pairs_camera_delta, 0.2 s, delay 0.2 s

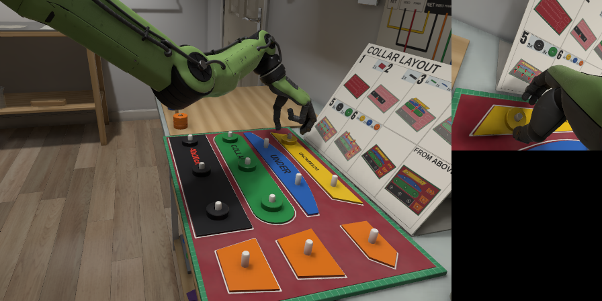R 172 -63 879, -4 89 45, 98 13 -16, 48, tips 15 15 125, 24 78 126, 7 79 126, -10 40 66. Base. Camera 397, 3 -89 -45

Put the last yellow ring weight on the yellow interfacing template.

position x=-9 y=-13 z=-41 rotation rx=-0.5 ry=+13.3 rz=+6.5 grip=-1 thumb thumb_x=+0 thumb_y=+0 thumb_z=+0 index index_x=+0 index_y=+0 index_z=+0 middle middle_x=+0 middle_y=+0 middle_z=+0 ring ring_x=+0 ring_y=+0 ring_z=+0 | base forward=+0 left=+0 turn_left=+0.0
